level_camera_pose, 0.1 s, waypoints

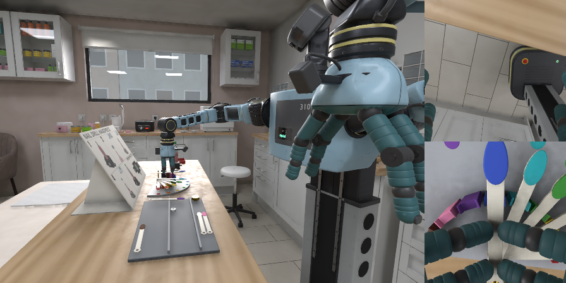R -197 285 984, 0 100 0, 24 0 -97, 2, tips 19 -9 109, 19 10 109, -19 9 110, -19 -9 109. L 157 80 250, 0 100 0, -42 0 91, 112, tips 19 66 131, 19 -66 131, -19 -66 131, -19 66 131. Base. Camera 336, 0 13 99, 100 -1 0
R451571496500600500524500403002t500500500i500500500m500500500r500500500 L539520312500600500458500591112t500500500i500500500m500500500r500500500 B500500500

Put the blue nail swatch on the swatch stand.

R451571496500600500524500403000t500503498i500496498m500495497r500505497 B500501500
